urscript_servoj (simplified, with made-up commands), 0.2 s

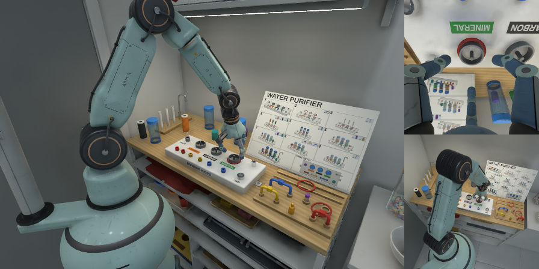R joints 70 24 120 28 24 -106, 168 -440 84, 15 -17 -97, 97 20 11, 81, tips 0 -48 147, 42 24 147, -42 24 146. Torso joints 292. Base. Camera -599 -226 591, 87 -9 -48, -13 -99 -5
servoj([1.2234, 0.4269, 2.0907, 0.4923, 0.4104, -1.8415])
rq_move(110)
set_thumb([0.000, -0.048, 0.147])
set_index([0.042, 0.024, 0.147])
set_middle([-0.042, 0.024, 0.146])
set_torso([0.292])
set_base([0.000, 0.000, 0.0000])

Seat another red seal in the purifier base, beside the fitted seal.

servoj([1.2408, 0.4358, 2.0756, 0.4856, 0.4182, -1.8337])
rq_move(125)
set_thumb([0.000, -0.043, 0.146])
set_index([0.035, 0.020, 0.146])
set_middle([-0.035, 0.020, 0.146])
set_base([0.000, 0.000, -0.0002])
